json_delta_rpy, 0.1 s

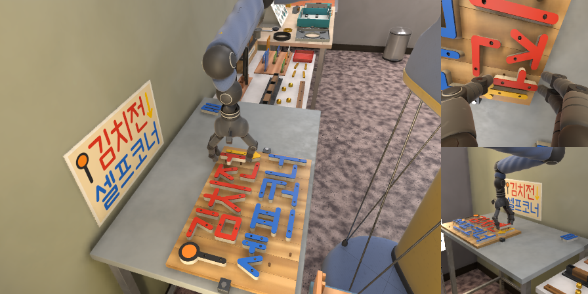R 676 -131 60, -3 -9 -100, 98 -18 -1, 92, tips 0 -54 177, 15 62 178, -15 59 178. Base. Camera 685 655 724, 4 -78 -62, -100 0 -5

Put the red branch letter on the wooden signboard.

{"arm": {"position": {"x": -0.4, "y": 0.6, "z": 0.2}, "rotation": {"roll": 0.3, "pitch": -0.5, "yaw": 0.0}, "grip": 0.51}}
